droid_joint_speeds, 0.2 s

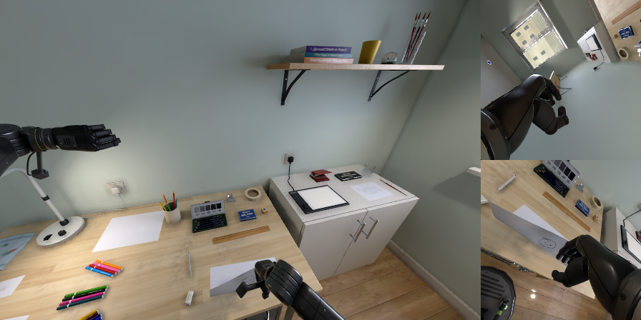R joints -2 25 -28 126 3 -89 39, 325 -165 101, -14 0 -99, 99 -5 -14, 25, tips 15 27 125, 21 67 125, 4 67 125, -13 68 121, -28 69 109. L joints 99 29 -91 15 -9 87 11, 688 262 560, 81 -57 -13, 58 82 5, 6, tips 17 -32 106, 18 -62 108, 7 -43 74, -10 -40 66, -21 -39 60. Torso joints 380. Camera 80 -22 759, 85 -22 -48, -25 -97 0

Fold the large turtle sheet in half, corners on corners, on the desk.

[0.00, 0.00, 0.00, 0.00, 0.00, 0.00, 0.00, 0.73, 0.000, 0.000, 0.000, 0.000, 0.000, 0.000, 0.000, 0.000, 0.000, 0.000, 0.000, 0.000, 0.000, 0.000, 0.000, 0.00, 0.00, 0.00, 0.00, 0.00, 0.00, 0.00, 0.94, 0.000, 0.000, 0.000, 0.000, 0.000, 0.000, 0.000, 0.000, 0.000, 0.000, 0.000, 0.000, 0.000, 0.000, 0.000, 0.000]
